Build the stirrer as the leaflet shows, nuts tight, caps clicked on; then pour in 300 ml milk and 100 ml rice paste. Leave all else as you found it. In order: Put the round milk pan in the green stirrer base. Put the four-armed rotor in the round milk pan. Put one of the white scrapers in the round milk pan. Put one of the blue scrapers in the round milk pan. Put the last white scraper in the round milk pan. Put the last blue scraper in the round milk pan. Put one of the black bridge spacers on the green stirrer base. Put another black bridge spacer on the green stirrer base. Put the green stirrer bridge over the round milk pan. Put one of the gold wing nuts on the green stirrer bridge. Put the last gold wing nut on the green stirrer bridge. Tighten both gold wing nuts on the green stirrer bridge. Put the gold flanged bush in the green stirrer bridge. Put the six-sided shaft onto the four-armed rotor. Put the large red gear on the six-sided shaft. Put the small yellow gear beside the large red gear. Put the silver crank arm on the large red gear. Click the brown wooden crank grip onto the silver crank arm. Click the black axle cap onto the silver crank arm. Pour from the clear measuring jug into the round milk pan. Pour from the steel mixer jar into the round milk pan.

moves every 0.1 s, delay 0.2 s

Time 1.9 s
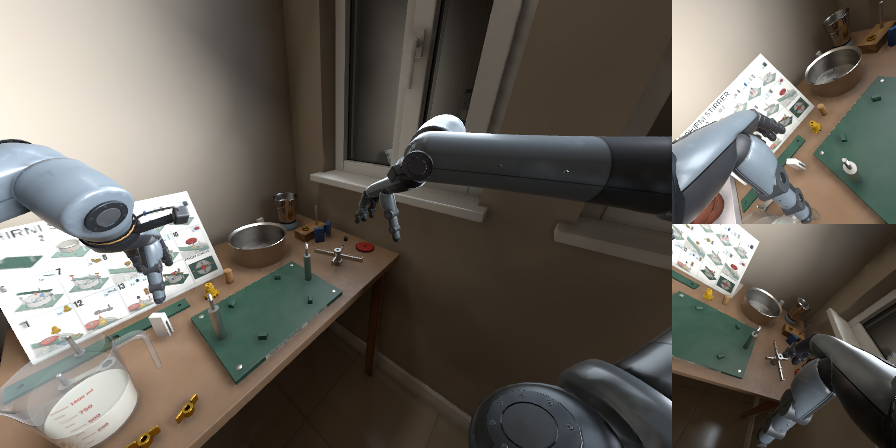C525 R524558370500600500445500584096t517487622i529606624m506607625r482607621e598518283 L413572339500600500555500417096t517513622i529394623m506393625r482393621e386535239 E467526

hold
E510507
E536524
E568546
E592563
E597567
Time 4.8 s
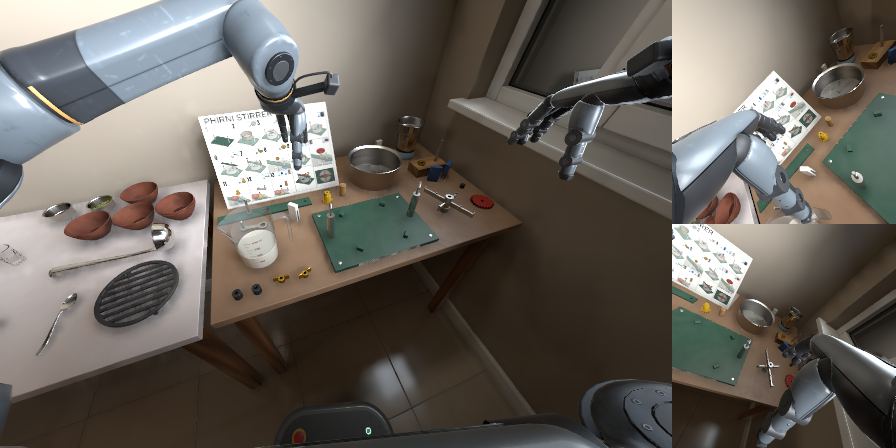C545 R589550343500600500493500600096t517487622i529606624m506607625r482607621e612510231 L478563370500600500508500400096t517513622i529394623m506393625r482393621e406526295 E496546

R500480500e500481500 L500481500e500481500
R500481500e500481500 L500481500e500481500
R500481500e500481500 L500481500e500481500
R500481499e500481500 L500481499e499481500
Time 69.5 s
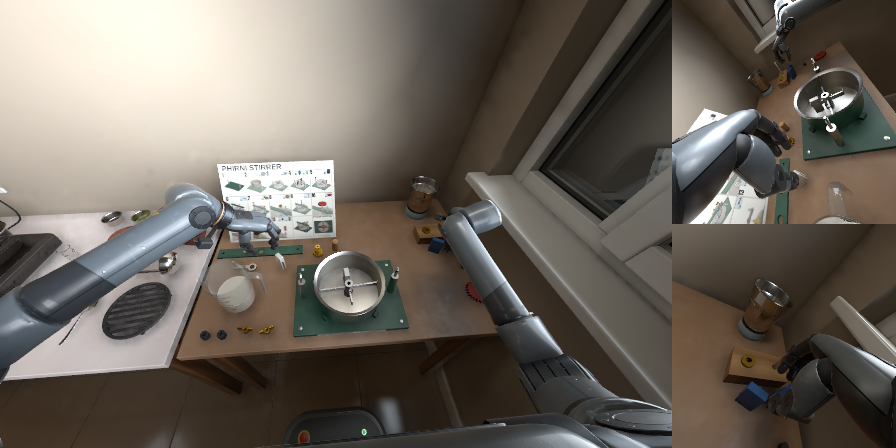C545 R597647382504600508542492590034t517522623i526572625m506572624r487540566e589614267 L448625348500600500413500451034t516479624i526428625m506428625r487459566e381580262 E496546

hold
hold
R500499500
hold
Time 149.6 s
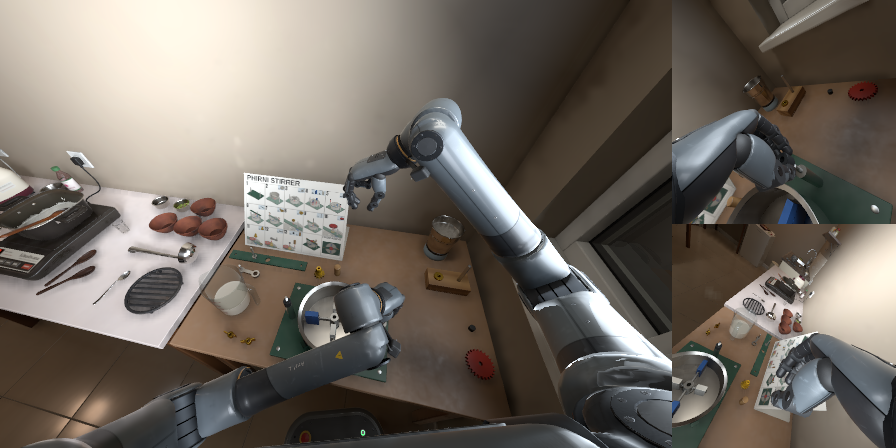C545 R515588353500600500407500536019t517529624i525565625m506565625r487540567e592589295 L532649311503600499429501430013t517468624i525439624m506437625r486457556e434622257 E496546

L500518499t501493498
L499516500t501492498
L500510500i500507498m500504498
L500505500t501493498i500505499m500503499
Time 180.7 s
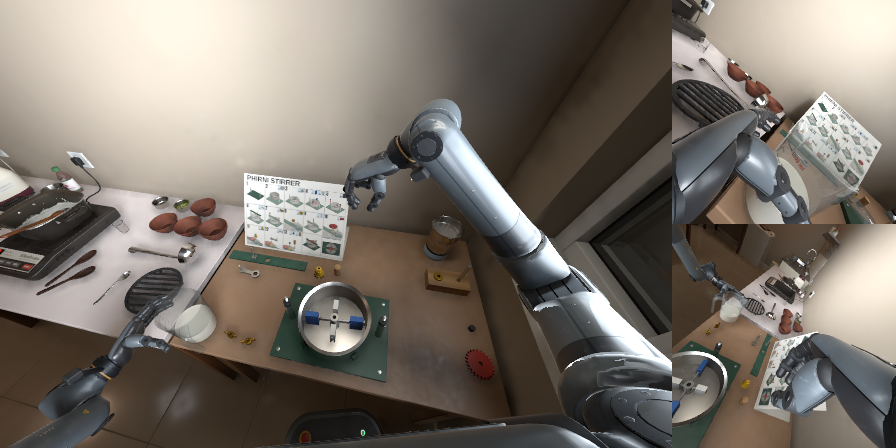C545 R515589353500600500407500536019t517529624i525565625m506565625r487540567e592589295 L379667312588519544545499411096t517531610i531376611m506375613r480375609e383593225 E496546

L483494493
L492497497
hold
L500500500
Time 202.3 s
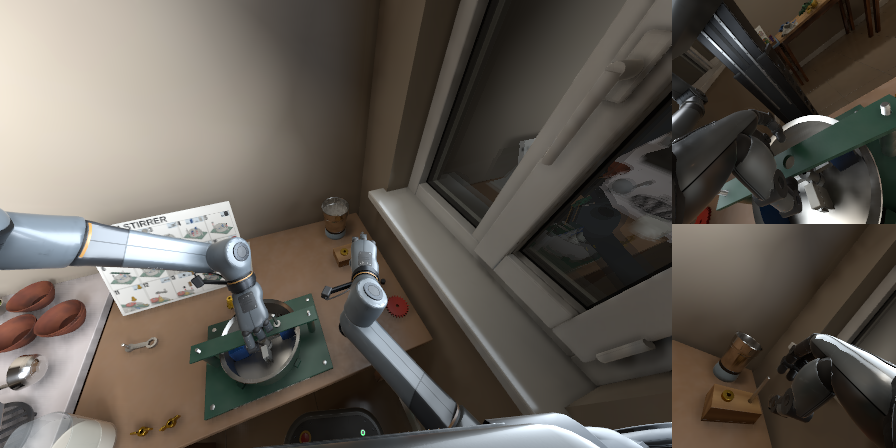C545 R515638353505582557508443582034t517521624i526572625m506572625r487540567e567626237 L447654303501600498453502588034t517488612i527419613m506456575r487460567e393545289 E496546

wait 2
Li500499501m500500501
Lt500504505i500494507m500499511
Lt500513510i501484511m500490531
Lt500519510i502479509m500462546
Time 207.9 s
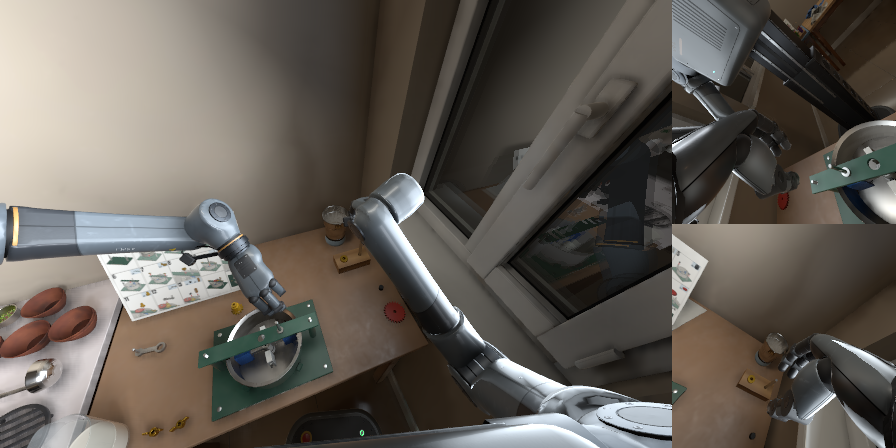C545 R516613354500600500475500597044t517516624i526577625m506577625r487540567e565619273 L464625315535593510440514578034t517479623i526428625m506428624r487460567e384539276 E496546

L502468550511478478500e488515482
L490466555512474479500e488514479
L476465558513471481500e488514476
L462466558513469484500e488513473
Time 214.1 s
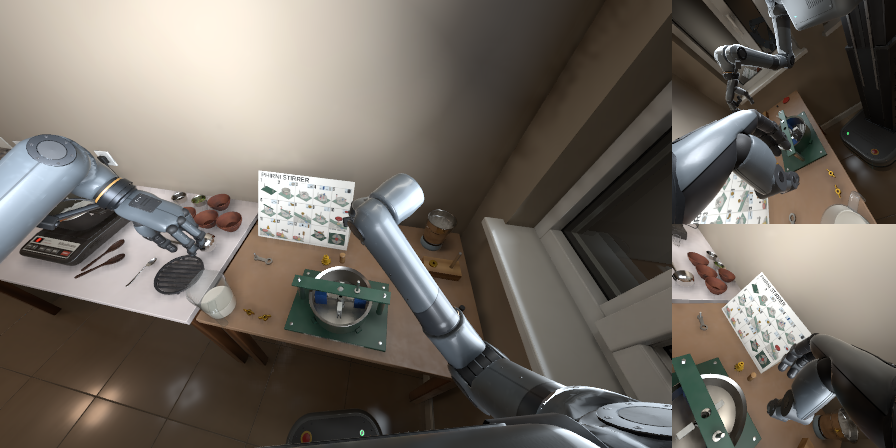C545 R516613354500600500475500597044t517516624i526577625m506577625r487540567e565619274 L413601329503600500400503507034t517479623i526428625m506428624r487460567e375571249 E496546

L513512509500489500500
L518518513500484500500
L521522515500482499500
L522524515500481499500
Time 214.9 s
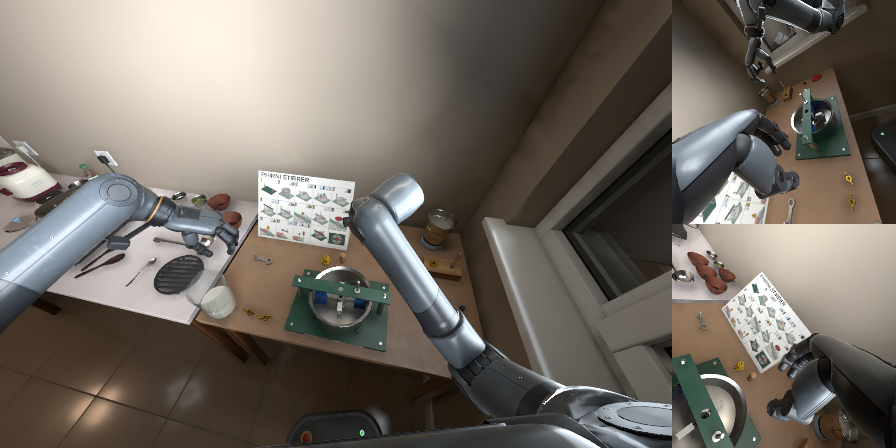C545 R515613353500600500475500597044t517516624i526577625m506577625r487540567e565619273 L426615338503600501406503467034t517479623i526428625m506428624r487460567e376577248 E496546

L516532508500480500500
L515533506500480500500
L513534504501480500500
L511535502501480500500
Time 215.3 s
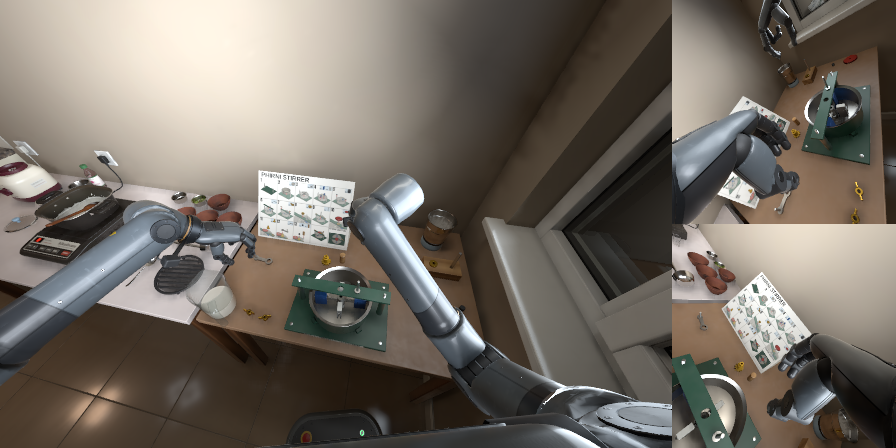C545 R515613354500600500475500597044t517516624i526577625m506577625r487540567e565619273 L434629342503600501420503441034t517479623i526428625m506428624r487460567e378583247 E496546

L509535499501480499500
L507536497501480499500
L504536495501481500500
L501536493501481501500
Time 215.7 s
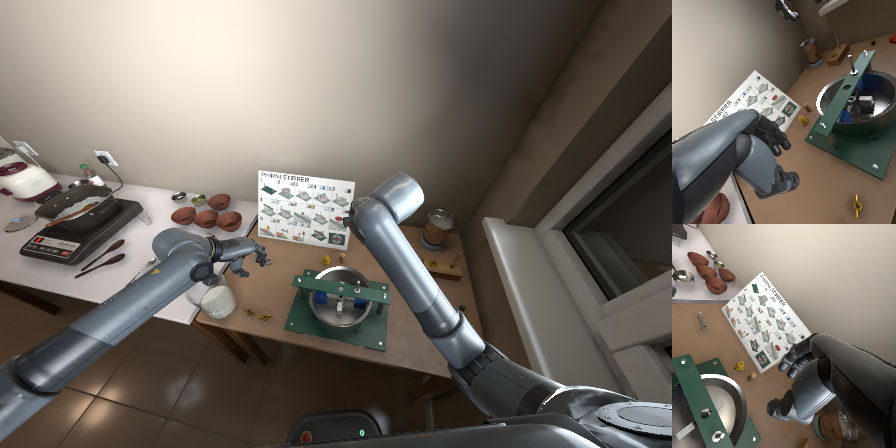C545 R515613354500600500475500597044t517516624i526577625m506577625r487540567e565619273 L438644342503600503441504420034t517479623i526428625m506428624r487460567e382592243 E496546

L499536491501480501500
L497536489501480500500
L495536488500480500500
L493535487500480500500
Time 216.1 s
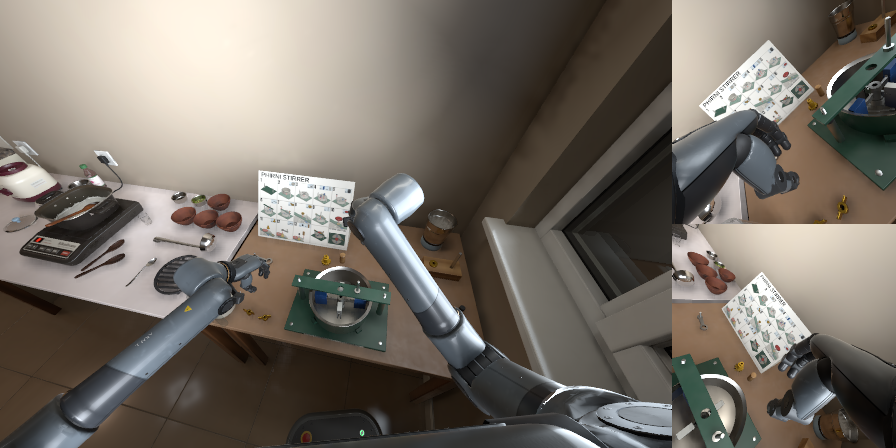C545 R515613354500600500475500597044t517516624i526577625m506577625r487540567e565619273 L439659339502600504466505406034t517479623i526428625m506428624r487460567e391604235 E496546

L491534486500480501500
L490533485500480501500
L491531486501481500500
L491530487501482500500
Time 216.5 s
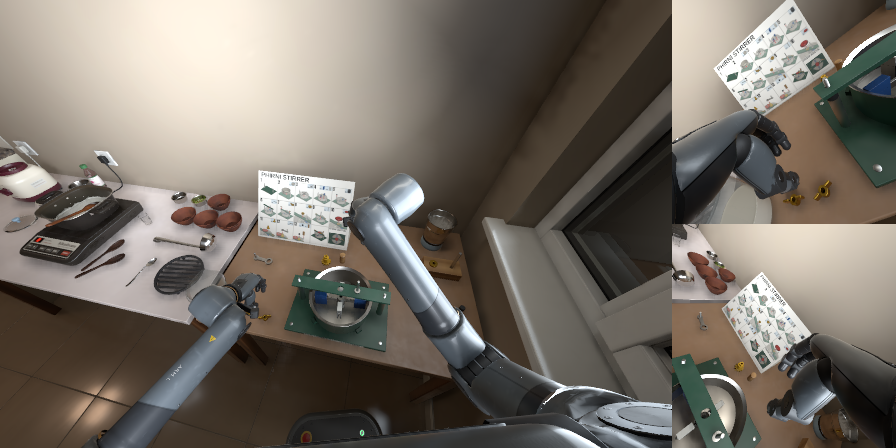C545 R515613354500600500475500597044t517516624i526577625m506577625r487540567e565619273 L435673333501600504495504400034t517479623i526428625m506428624r487460567e404615224 E496546

L493523491500487501500
L496515495500491501500
L498506498
hold
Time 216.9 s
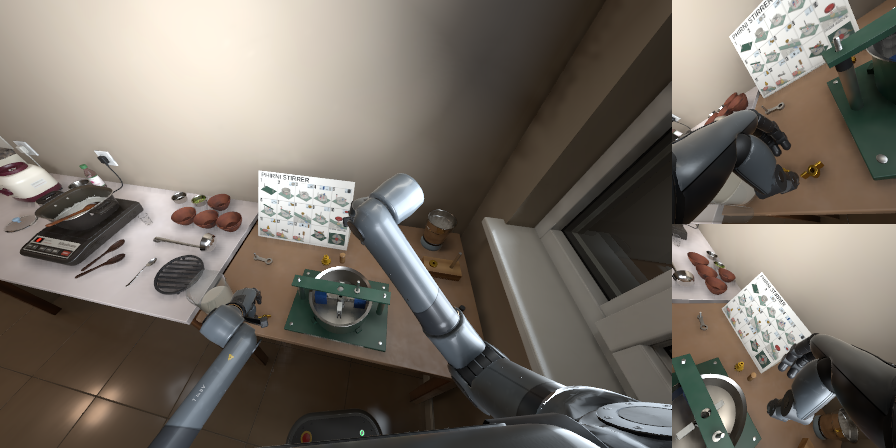C545 R515613354500600500475500597044t517516624i526577625m506577625r487540567e565619274 L432685329499600505519505402034t517479623i526428625m506428624r487460567e419621217 E496546

hold
L500500500
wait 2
L504503499500499500500
L508506498
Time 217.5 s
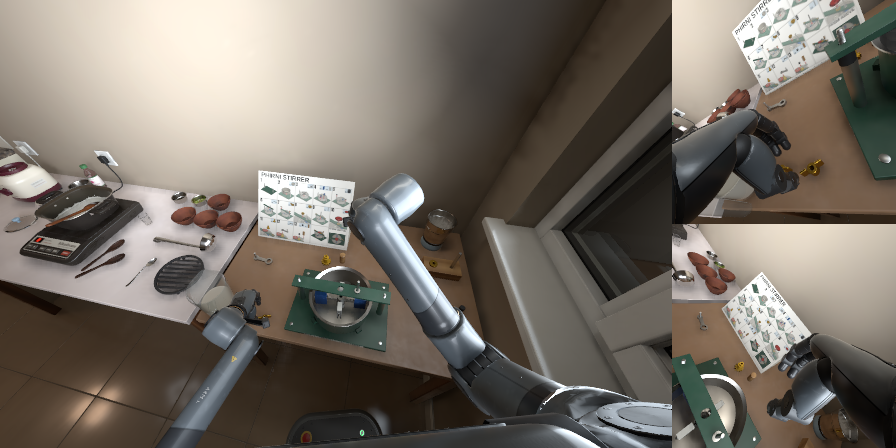C545 R515613354500600500475500597044t517516624i526577625m506577625r487540567e565619273 L432685329499600505520506402034t517479623i526428625m506428624r487460567e419621216 E496546

L511512497499499500500
L512517497499498500500
L510519498
L506519499
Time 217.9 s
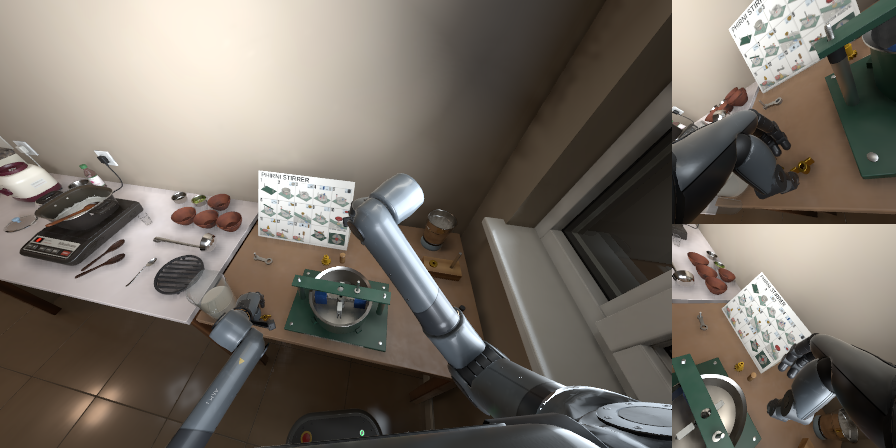C545 R515613354500600500475500597044t517516624i526577625m506577625r487540567e565619274 L436690328499600504522505403034t517479623i526428625m506428624r487460567e424623217 E496546

L502515499
L500509500
L500504500
hold
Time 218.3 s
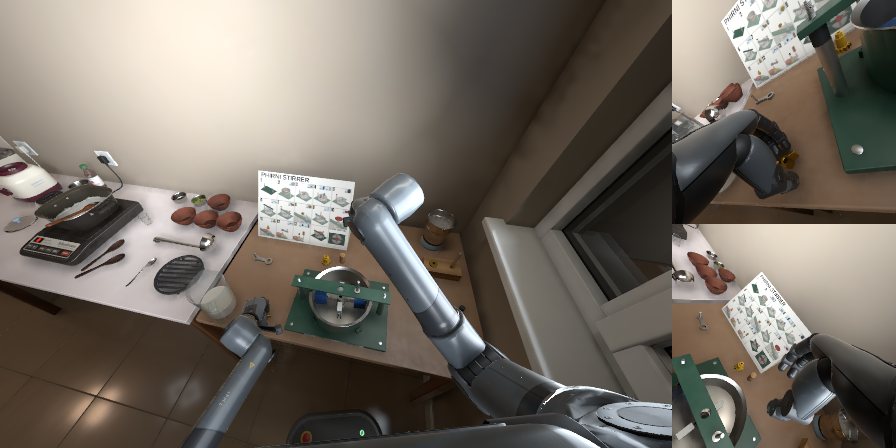C545 R515613354500600500475500597044t517516624i526577625m506577625r487540567e565619273 L438696327499600504522505403034t517479623i526428625m506428624r487460567e427623217 E496546

hold
Lt500497500i500503500m500502500
Lt500495500i500505500m500505500
Lt500495500i500505500
Lt500496500i499505500m500505500
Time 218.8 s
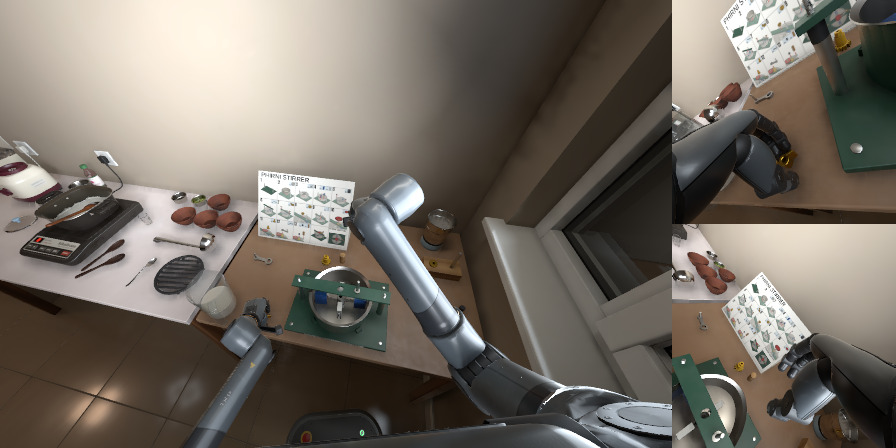C545 R515613354500600500475500597044t517516624i526577625m506577625r487540567e565619273 L438697327499600505522505403030t517476623i526431625m506430624r487460567e427624218 E496546

Lt500496500i500505500m500505500
Li499505500m500505500
Lt500496500i499506500m500505500
Lt500496500i499506500m500505500
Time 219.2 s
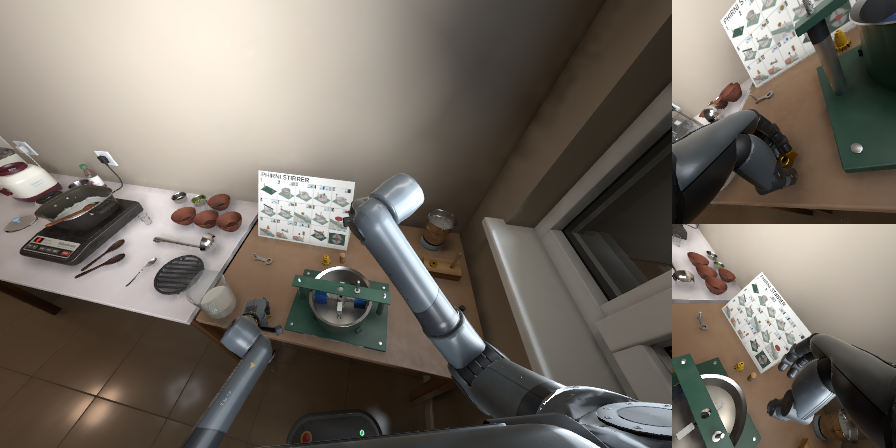C545 R515613354500600500475500597044t517516624i526577625m506577625r487540567e565619273 L438697327499600505522505403019t517471623i525437625m506436624r487460567e427624218 E496546

Lt500496500i499506500m500505500
Lt500496500i499506500m500505500
Lt500498499i500502499m500501499
Lt500494498i500503498m500502498r500500499
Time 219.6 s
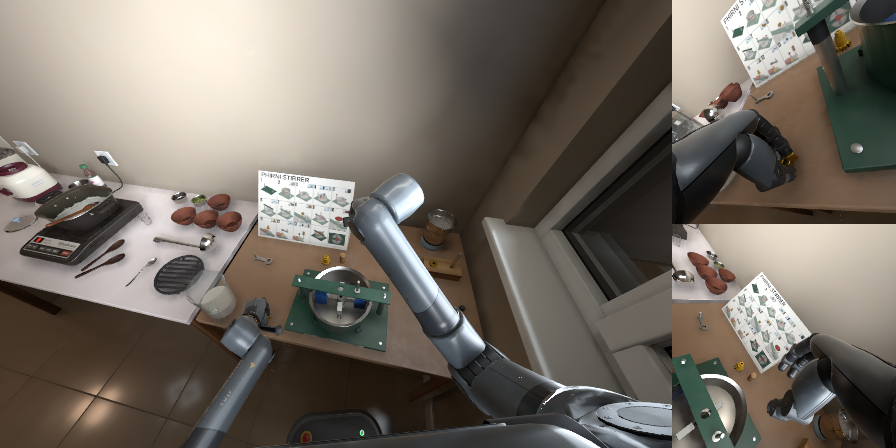C545 R515613354500600500475500597044t517516624i526577625m506577625r487540567e565619273 L438697327499600505522505403011t517469624i524442625m506440625r487460567e427624218 E496546

Lt501490497i500504498m500503498r500500497
Lt501490497
Lm500504499r500500497
Li500505498r500500497
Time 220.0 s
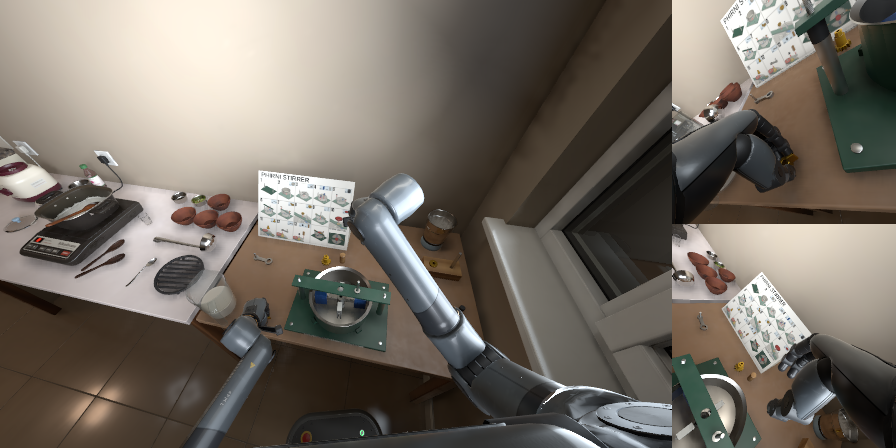C545 R515613354500600500475500597044t517516624i526577625m506577625r487540567e565619273 L438697327499600504522505403009t517467623i524443625m506440624r487460564e427624217 E496546

Lm500505498r500500497
Lr500500497
hold
R501500500 L500499500t501491498r500499497
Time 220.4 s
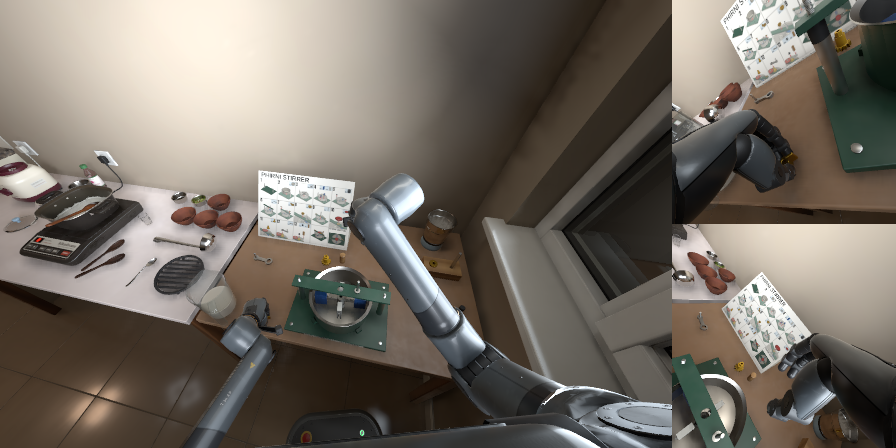C545 R515613354500600500475500597044t517516624i526577625m506577625r487540567e565619273 L438697327499600505522505403009t517467623i524443624m506441624r487460561e427624218 E496546

R503500500500497500500 L500497500
R507500500500493500500 L501495500
R514500501500488500500 L505487498500503500500r500499499
R519501502500484500500 L511478495500507500500
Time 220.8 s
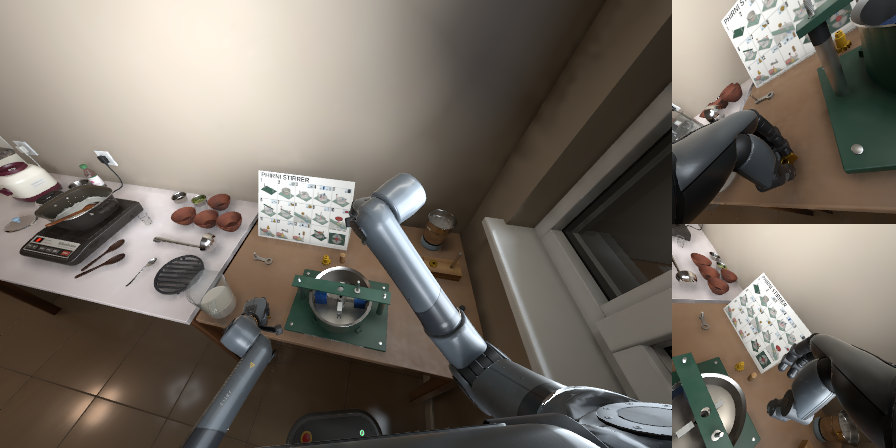C545 R516613354500600500472500596044t517516624i526577625m506577625r487540567e565619273 L438696327499600505522505403009t517467623i524443624m506441624r487459558e427624217 E496546

R522501502501482500500 L521471490500512500500
R522500501501481500500 L531467487500516500500
R521500501500481500500 L540467486500518500500e481492495
R520501501500483500500 L545471486500519500500e483494501
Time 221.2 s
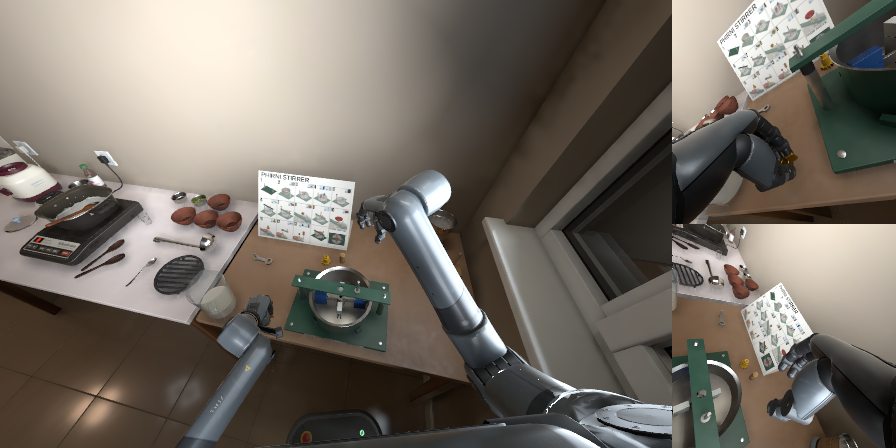C545 R526614354500600500447500585044t517516624i526577625m506577625r487540567e573618272 L447684324500600505506505400008t517467623i524445624m506440624r487458557e421621213 E496546

R516501502500487500500 L548473489500519500500
R510500501500492500500 L550475491499519499500
R505499501500496500500 L551476494499519499500
L551478496500519500500i500502500m500507497r500499499
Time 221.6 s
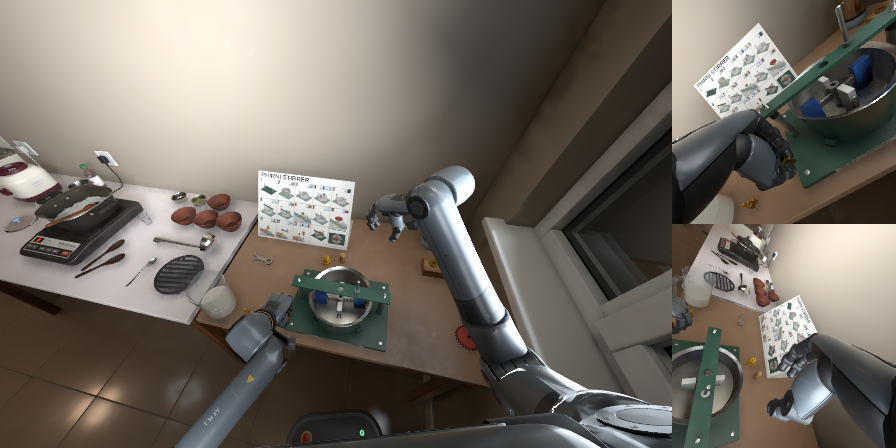C545 R532614355500600500432500573044t517516624i526577625m506577625r487540567e577617272 L464673319501600505482505402005t518465623i524447623m506440625r487458557e417619214 E496546

L552479499500518500500
L553479502499517499500
L553480506499514499500
L553482508500510499500
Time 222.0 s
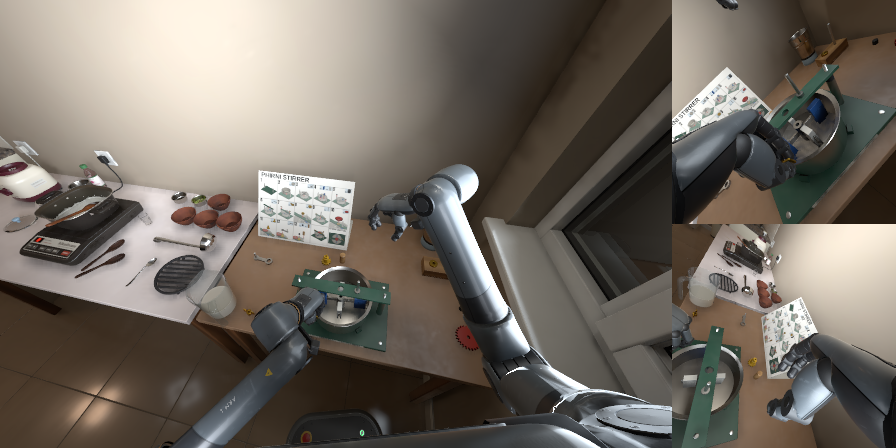C545 R533614355500600500430500571044t517516624i526577625m506577625r487540567e578616272 L489663318502600504453505412004t518465623i524448623m506440625r486457556e418622228 E496546

L553483511500505500500
L553484514500502500500e536504536
L553486518e528497546
L551490520e519490555
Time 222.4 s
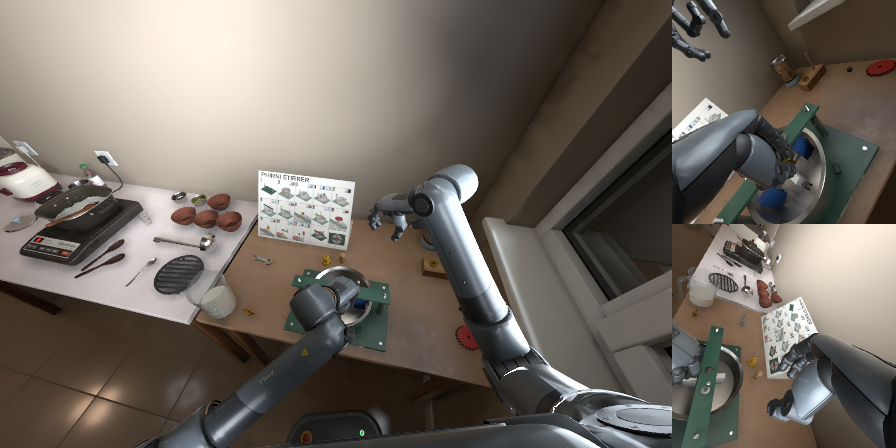C545 R533614355500600500430500571044t517516624i526577625m506577625r487540567e578616272 L510656322503600504445504417004t518465623i524448623m506440625r486457556e428625239 E496546

L545497521e514484557
L538503521t499493498e513481551
L526507517e512486532
R500500499 L515507510e510493513
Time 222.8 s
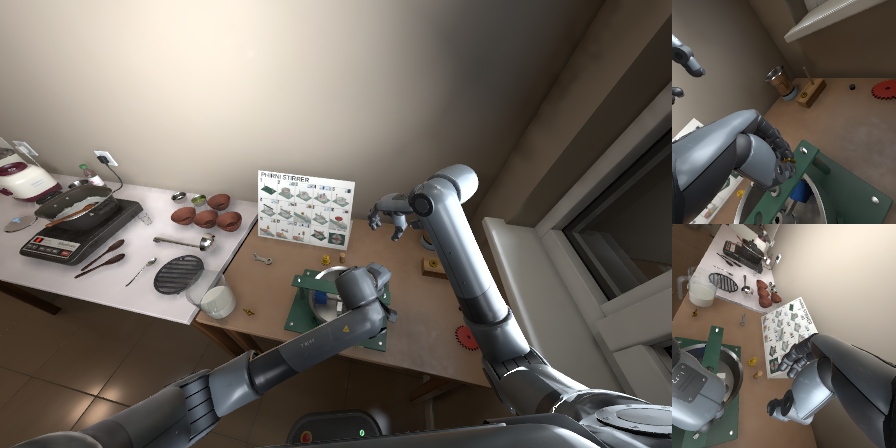C545 R533614355500600500430500571044t517516624i526577625m506577625r487540567e578616272 L532654332502600504444504417004t518465623i524448623m506440625r486457556e439619267 E496546

L506504504
L501501501500500499500
hold
hold
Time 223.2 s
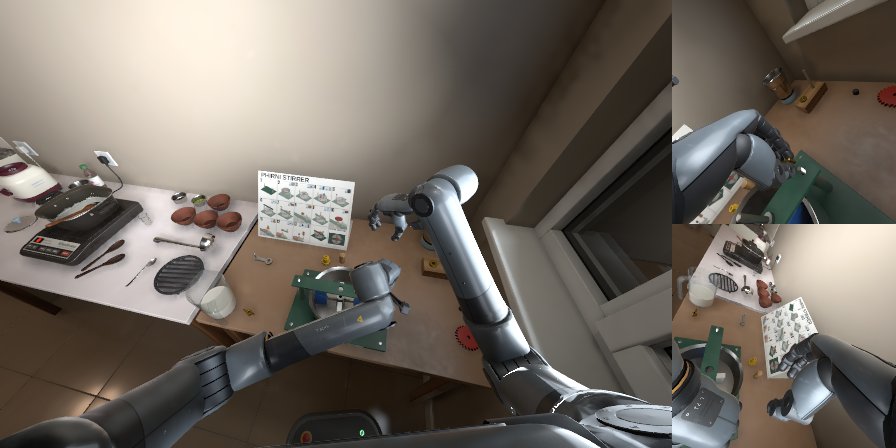C545 R533614355500600500430500571044t517516624i526577625m506577625r487540567e578616272 L537656335503600504444505417004t518465623i524448623m506440625r486457556e442617270 E496546

hold
hold
L500500499
hold
hold
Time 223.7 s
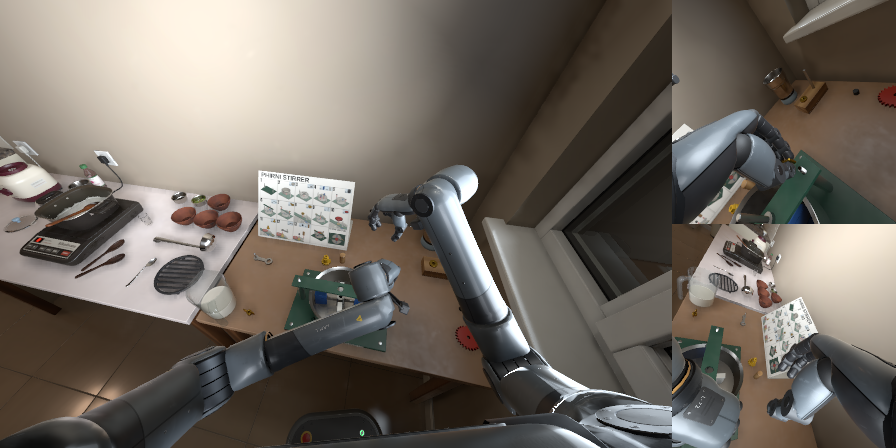C545 R533614355500600500430500571044t517516624i526577625m506577625r487540567e578616272 L536656335503600504445505417004t518465623i524448623m506440625r486457556e442617270 E496546

hold
L501501498
L502503496t498494498
L503506495
L503508495
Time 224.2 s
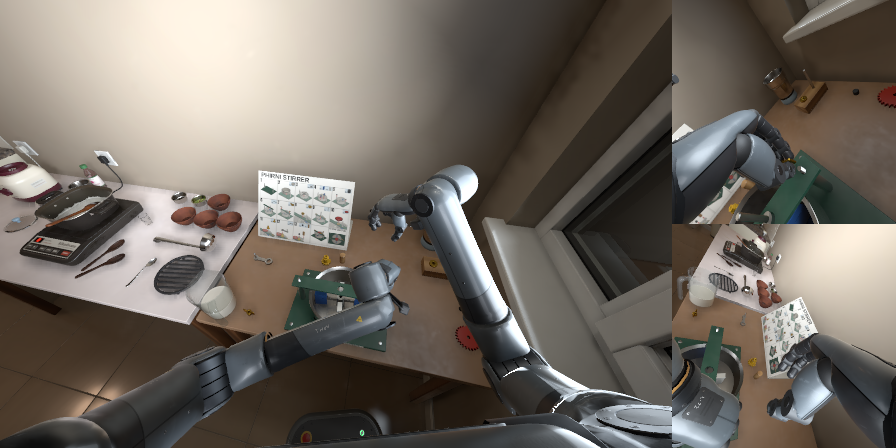C545 R533614355500600500430500571044t517516624i526577625m506577625r487540567e578616272 L537656334503600504445505417004t517465623i524448623m506440625r486457556e442618270 E496546

L502509496499500500500
L501507499
L500507500
L499507500
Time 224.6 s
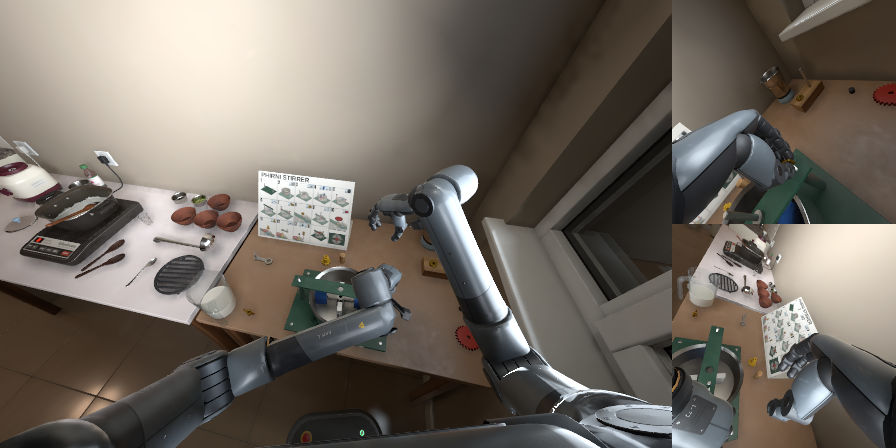C545 R533614355500600500430500571044t517516624i526577625m506577625r487540567e578616272 L538659333503600503444505417004t516465623i524449623m506440624r486457556e443618269 E496546

hold
L499506500
hold
hold
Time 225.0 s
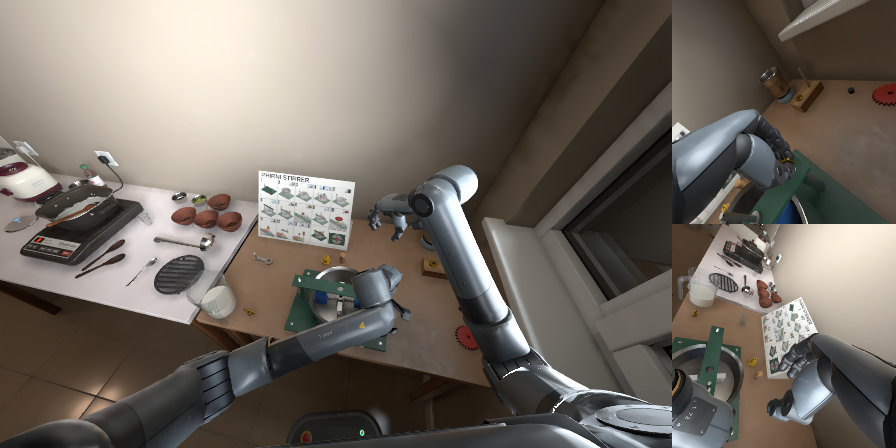C545 R533614355500600500430500571044t517516624i526577625m506577625r487540567e578616272 L538660333503600503444505417004t516465623i524449623m506440624r486457556e443618269 E496546

L498503500
L498500500
L499498500t501494499m500506498
L499497500
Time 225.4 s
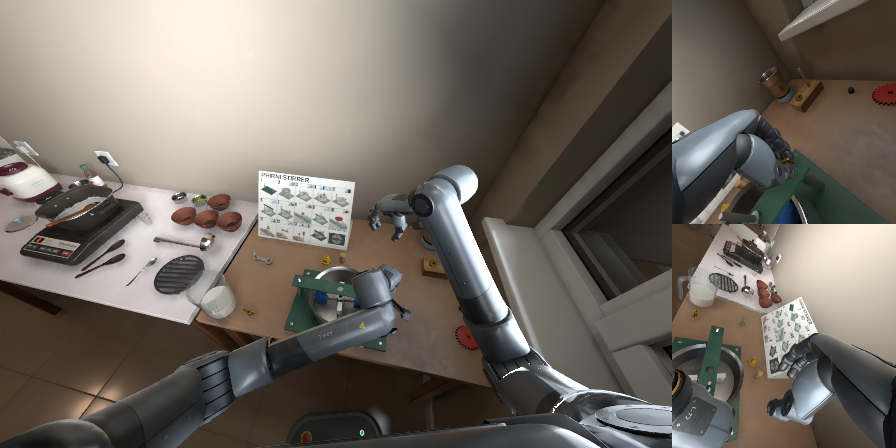C545 R533614355500600500430500571044t517516624i526577625m506577625r487540567e578616272 L538660333503600503444505417004t516465623i524449623m506440624r486457556e443618269 E496546

L500496500t501495499i500499500
Lt500496499m500505498
Lr500500501
L500500500
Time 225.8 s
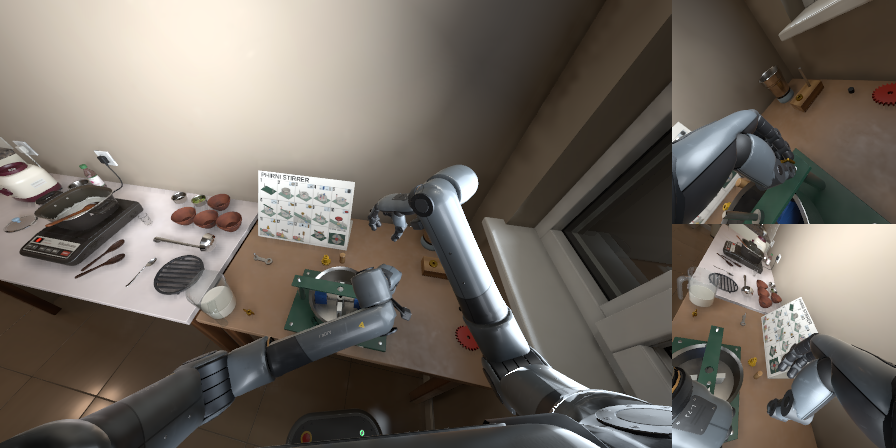C545 R533614355500600500430500571044t517516624i526577625m506577625r487540567e578616272 L538659333503600503445504417005t517466623i524448623m506440624r486457556e443618269 E496546

hold
hold
L500501500501500500500
L500502500
L500504500501500500500
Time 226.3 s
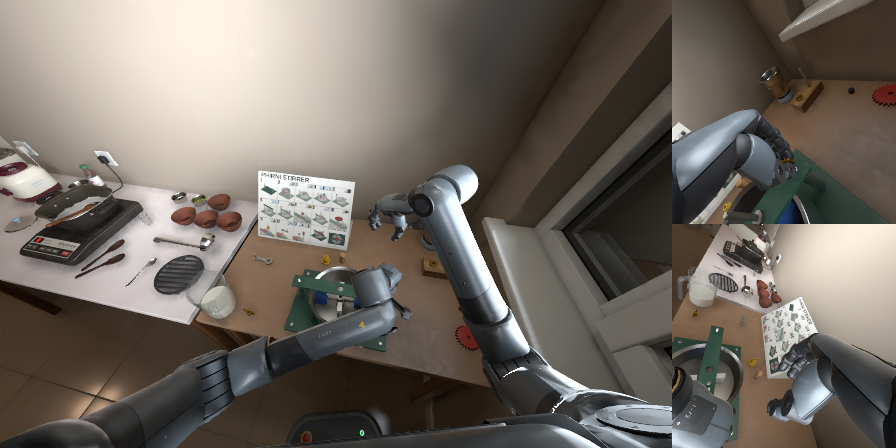C545 R533614355500600500430500571044t517516624i526577625m506577625r487540567e578616272 L538659333503600503445504417005t517466623i524448623m506440624r486457557e443618269 E496546

L500505500
L500505500501500501500
L500506500
Lt499494498m500505498
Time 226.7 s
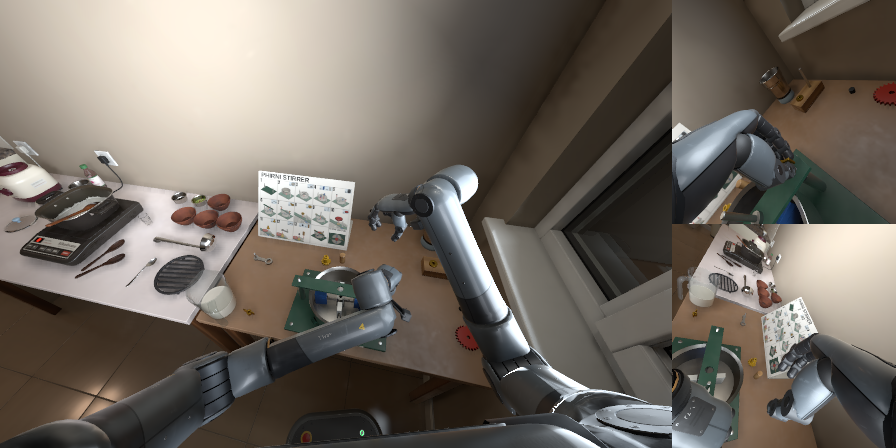C545 R533614355500600500430500571044t517516624i526577625m506577625r487540567e578616272 L538660333503600505444506417005t517466623i524448623m506441624r486457557e443618269 E496546

L499504500t499493498i500501500r500500499
hold
hold
hold
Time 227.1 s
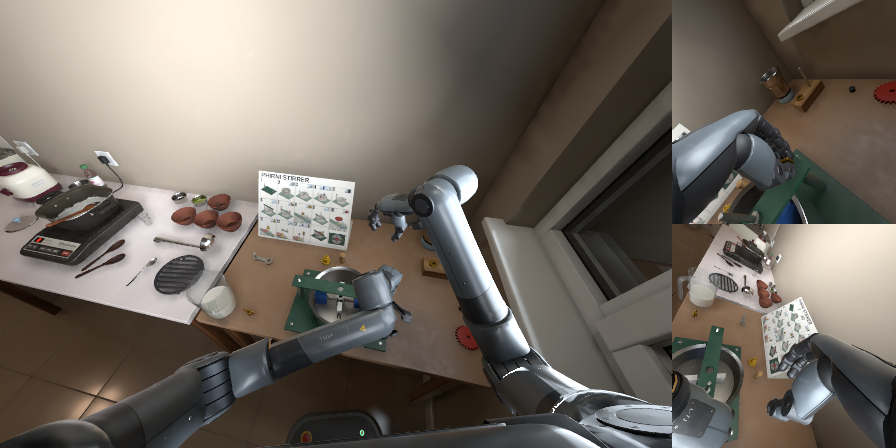C545 R533614355500600500430500571044t517516624i526577625m506577625r487540567e578616272 L538660333503600505444506417005t517466623i524448623m506441624r486457557e443618268 E496546

hold
L499503501
hold
hold
L498504500
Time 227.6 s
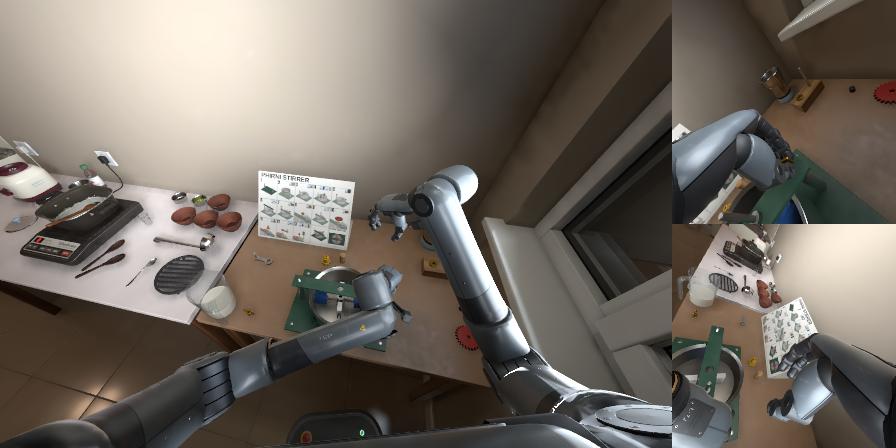C545 R533614355500600500430500571044t517516624i526577625m506577625r487540567e578616272 L538660333503600505444506417004t517466623i524448623m506441624r486457556e443618269 E496546

hold
hold
L499503499
hold
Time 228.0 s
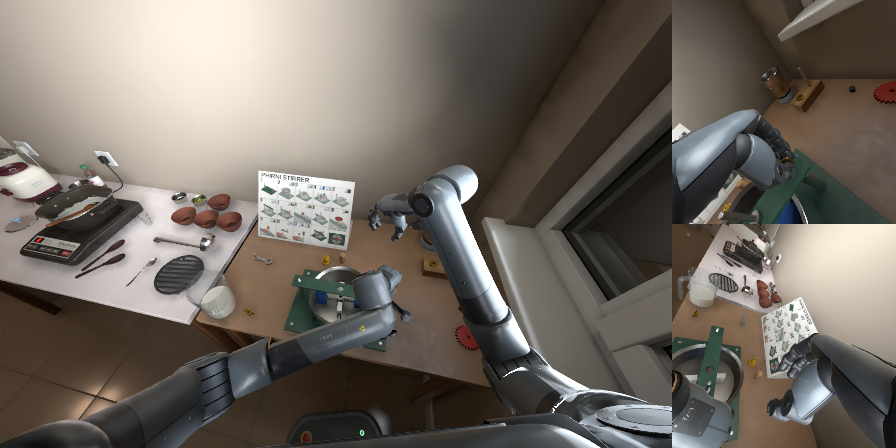C545 R533614355500600500430500571044t517516624i526577625m506577625r487540567e578616272 L538660333503600505444506417004t517465623i524448623m506441624r486457556e443618268 E496546

L500504499
hold
L501503500
L501503501
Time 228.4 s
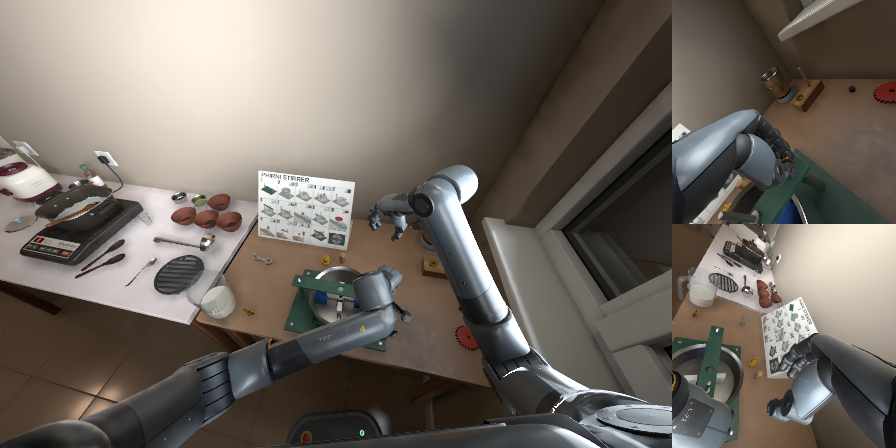C545 R533614355500600500430500571044t517516624i526577625m506577625r487540567e578616272 L538660333503600505444506417004t517465623i524448623m506440624r486457556e443618268 E496546

L500503501
L499503502
hold
L498503502
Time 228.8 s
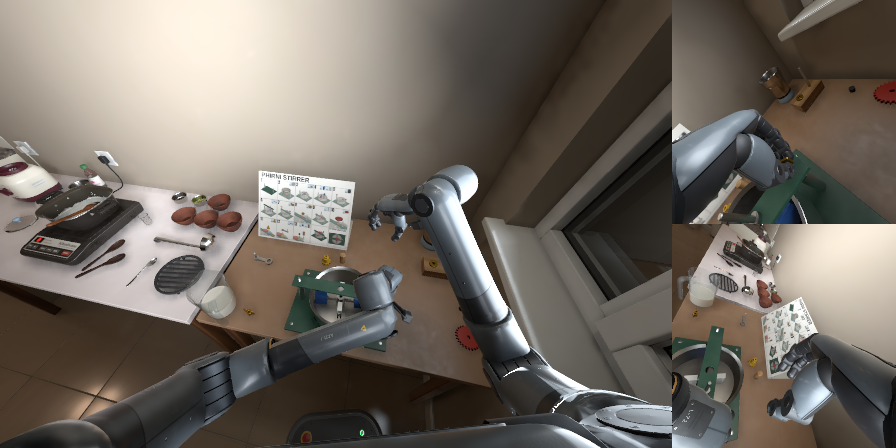C545 R533614355500600500430500571044t517516624i526577625m506577625r487540567e578616272 L538660333503600505444506417004t517465623i524448623m506440624r486457556e444618269 E496546

L497503501
L497503500
L498503499
L498503498
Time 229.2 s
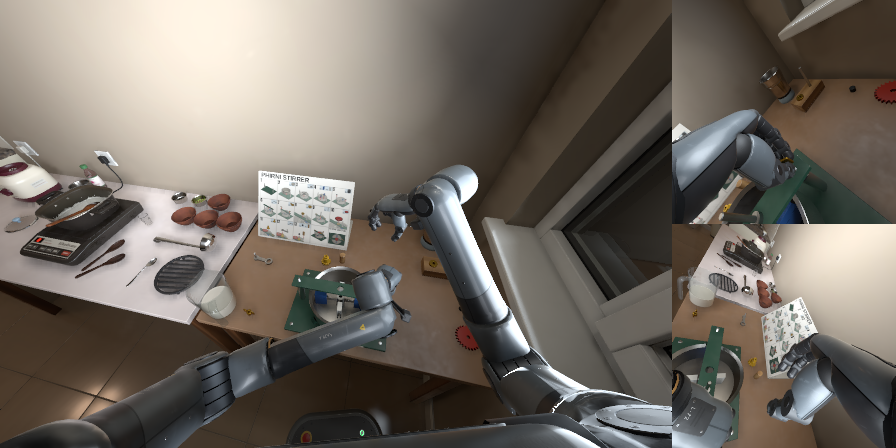C545 R533614355500600500430500571044t517516624i526577625m506577625r487540567e578616272 L538660333503600505444506417004t517465623i524448623m506440624r486457556e443618269 E496546

L499503497
L500503497
L501503498
L502503499
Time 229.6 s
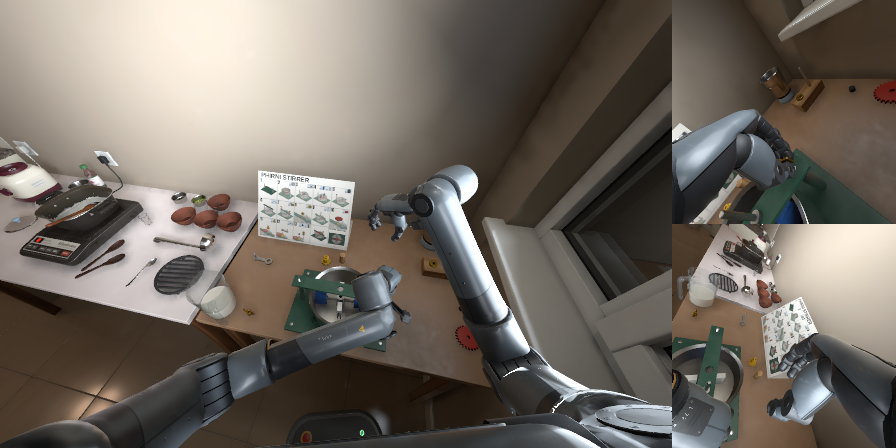C545 R533614355500600500430500571044t517516624i526577625m506577625r487540567e578616272 L538660333503600506444506417004t517465623i524448623m506440624r486457556e443619268 E496546

L502503500
L502503501
L501503502
L500503503
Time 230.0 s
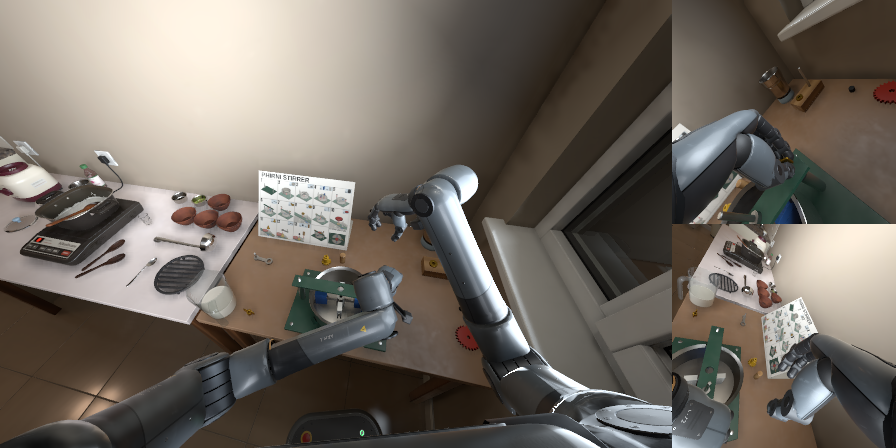C545 R533614355500600500430500571044t517516624i526577625m506577625r487540567e579616272 L538660333502600505444506417004t516465623i524448623m506440624r486457556e444618268 E496546

L498503502
hold
L498503499
hold
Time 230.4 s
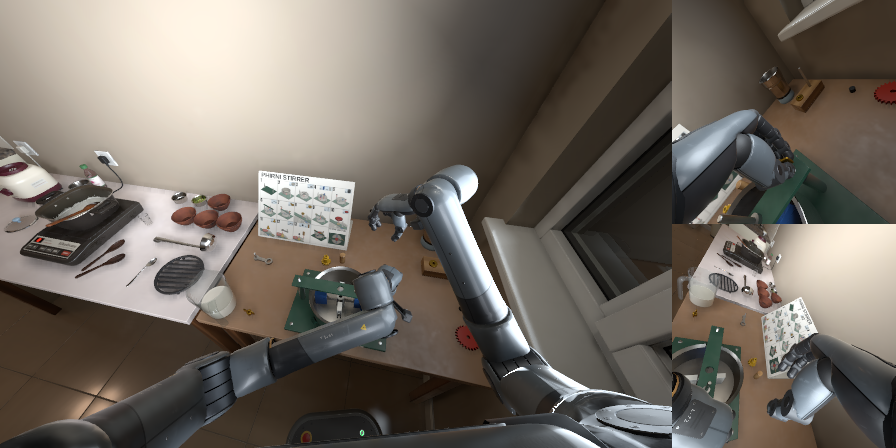C545 R533614355500600500430500571044t517516624i526577625m506577625r487540567e578616272 L538660333503600505444506417004t517465623i524448623m506440624r486457556e444618269 E496546

L498503499t501494498m500506498
hold
hold
hold
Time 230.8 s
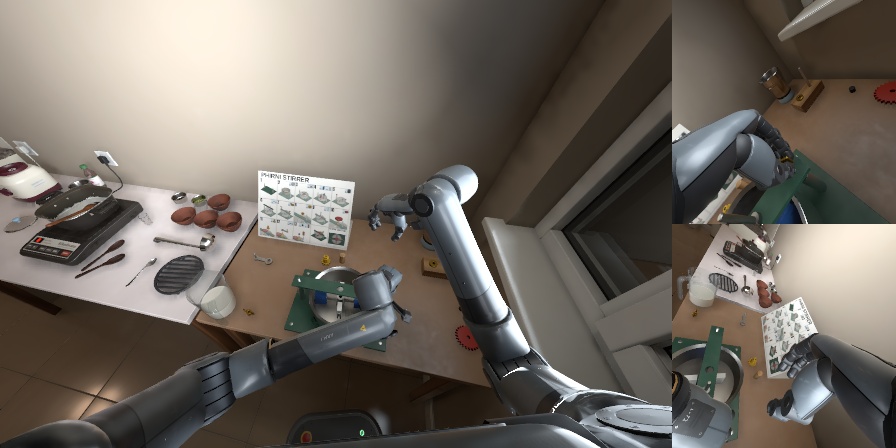C545 R533614355500600500430500571044t517516624i526577625m506577625r487540567e578616272 L538660333503600505444506417004t517465623i524448623m506440624r486457556e443618268 E496546

hold
hold
hold
L499501499
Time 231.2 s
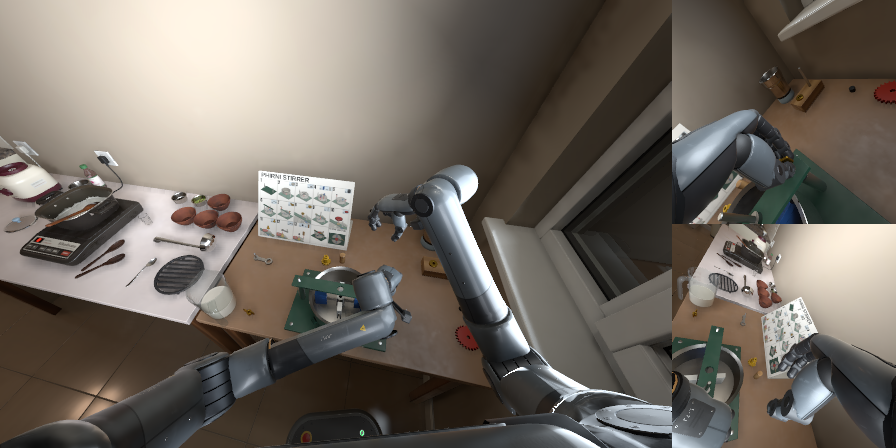C545 R533614355500600500430500571044t517516624i526577625m506577625r487540567e578616272 L538660333503600505444506417004t517465623i524448623m506440624r486457556e443618268 E496546

L500499499
L501498498499500500500
L502496497t500496499
L503496497499500500500t499498500m500505499
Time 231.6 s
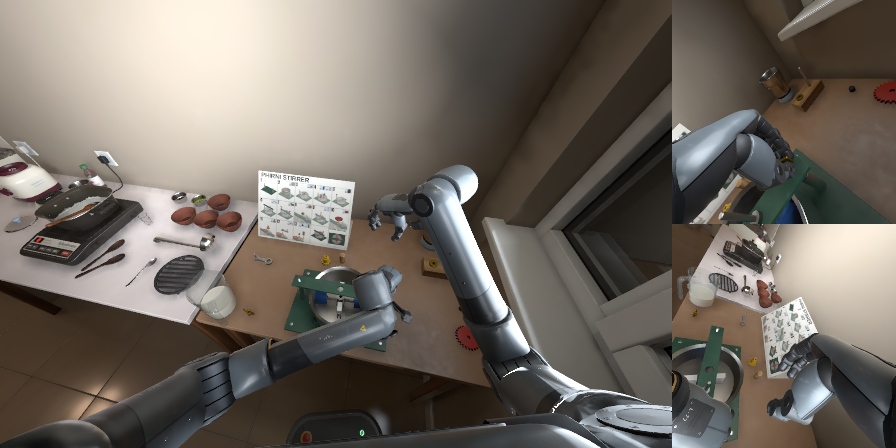C545 R533614355500600500430500571044t517516624i526577625m506577625r487540567e578616272 L538660333502600505444505417004t518465623i524448623m506440624r486457556e443618268 E496546

L502497497r500500501
L501499499t500496499i500499500m500504498
L500500500500500501500t500497499m500503498r500501501
Lr500501501
